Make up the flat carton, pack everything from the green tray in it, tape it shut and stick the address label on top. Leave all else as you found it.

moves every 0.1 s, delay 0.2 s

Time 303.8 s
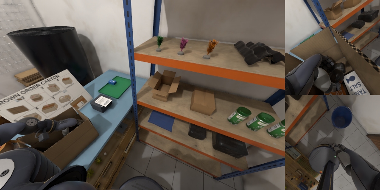C543 R598651213417547529547588492030t556604574i527644597m504653602r482645597l460622585e617536165 L407643318514599490442500419059t515490624i521416625m504416625r487416622l472415609e371554239 E517543

L500473500
L500464499
L499459499e505494482
L497455498500500500500
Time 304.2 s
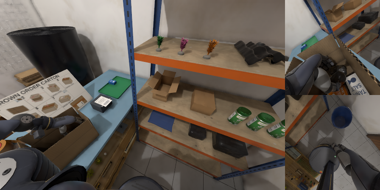C543 R598651213417547529547588492030t556604574i527644597m504653602r482645597l460622585e617536165 L407634318514599490442500419059t515490624i521416625m504416625r487416622l472415609e371552237 E517543

L496453498
L495452498
L496454499
L497463499
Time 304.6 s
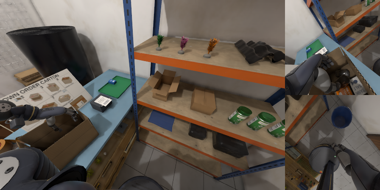C543 R598649213417547529547588492030t556604574i527644597m504653602r482645597l460622585e616535164 L406615318513599491442500418059t515490624i521416625m504416625r487416622l472415609e374547229 E517543

L497474499
L498487500
hold
L500500500
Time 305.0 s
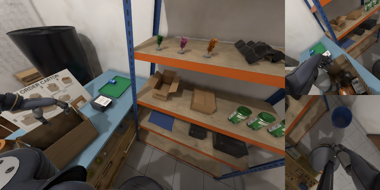C543 R598650213417547529547588492030t556604574i527644597m504653602r482645597l460622585e616535164 L404599317513599490442500418059t515490624i521416625m504416625r487416622l472415609e375545225 E517543

L500500500
hold
B507500500
B518500500
B530500500
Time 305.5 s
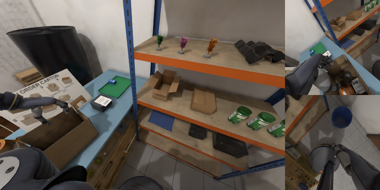C543 R598650214417547529547588492030t556604574i527644597m504653602r482645597l460622585e616535164 L404598317514599490442500418059t515490624i521416625m504416625r487416622l472415609e375545225 E517543

B541500500
B551500500
B557500500
B561500499
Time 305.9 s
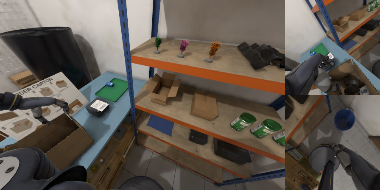C543 R598650214417547529547588492030t556604574i527644597m504653602r482645597l460622585e616535162 L404598317514599490442500418059t515490624i521416625m504416625r487416622l472415609e374545223 E517543

B562500499
B561500500
B557500500
B550500500
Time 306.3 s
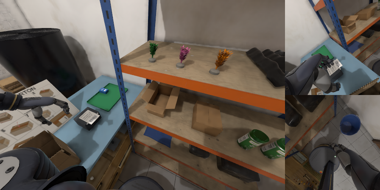C543 R598650213417547529547588492030t556604574i527644597m504653602r482645597l460622585e615535161 L404598317514599490442500418059t515490624i521416625m504416625r487416622l472415609e374545222 E517543

B541500499
B530500499
B518500500
hold
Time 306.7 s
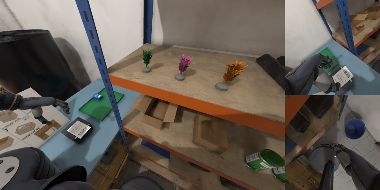C543 R598650213417547529547588492030t556604574i527644597m504653602r482645597l460622585e616535162 L404598317514599490442500419059t515490624i521416625m504416625r487416622l472415609e374545223 E517543

hold
hold
hold
hold
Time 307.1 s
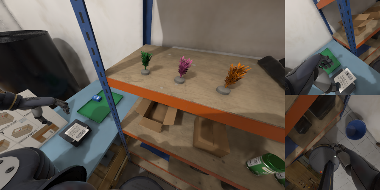C543 R598650214417547529547588492030t556604574i527644597m504653602r482645597l460622585e617535165 L404598317514599490442500418059t515490624i521416625m504416625r487416622l472415609e375545226 E517543

hold
hold
hold
hold
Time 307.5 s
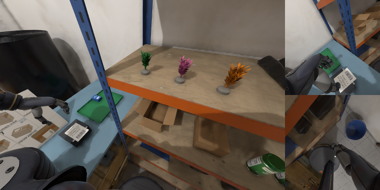C543 R598650213417547529547588492030t556604574i527644597m504653602r482645597l460622585e616535164 L404598317514599490442500418059t515490624i521416625m504416625r487416622l472415609e375545225 E517543

hold
L500500511500499500500t500504500i500496500m500496500r500496500l500495500
L499501523500498500500
L497502537500497500500
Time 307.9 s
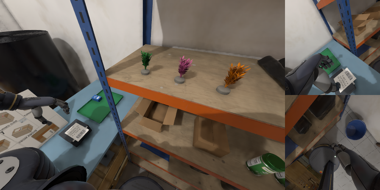C543 R598650213417547529547588492030t556604574i527644597m504653602r482645597l460622585e616535164 L404598317514599490442500418059t515490624i521416625m504416625r487416622l472414609e375545225 E517543

L496502547500496500500l501500500
L497502551500496500500r500499500
L497502551500496500500
L497502551501496500500
